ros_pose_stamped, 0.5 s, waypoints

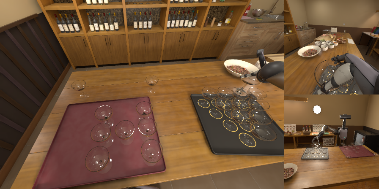R 637 -476 1171, 71 7 -70, 10 -99 0, 81, tips 9 -10 103, 19 89 104, 2 88 103, -12 84 102. Base. Camera 131 8 1500, 68 9 -72, 13 -99 0
pose: {position: {x: 0.6371, y: -0.4765, z: 1.1708}, orientation: {x: -0.922, y: -0.047, z: -0.385, w: 0.021}}
gripper: {position: 0.0806}
thumb: {thumb_x: 0.0085, thumb_y: -0.0096, thumb_z: 0.1031}
index: {index_x: 0.0191, index_y: 0.0893, index_z: 0.1042}
middle: {middle_x: 0.0022, middle_y: 0.0882, middle_z: 0.1031}
ring: {ring_x: -0.0117, ring_y: 0.0835, ring_z: 0.1019}
base: {forward: 0.0000, left: 0.0000, turn_left: 0.000}

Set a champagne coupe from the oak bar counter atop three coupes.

pose: {position: {x: 0.6371, y: -0.4765, z: 1.1415}, orientation: {x: -0.920, y: -0.047, z: -0.388, w: 0.021}}
gripper: {position: 0.0709}
thumb: {thumb_x: 0.0082, thumb_y: 0.0021, thumb_z: 0.1061}
index: {index_x: 0.0183, index_y: 0.0862, index_z: 0.1052}
middle: {middle_x: 0.0030, middle_y: 0.0843, middle_z: 0.1034}
ring: {ring_x: -0.0108, ring_y: 0.0798, ring_z: 0.1024}
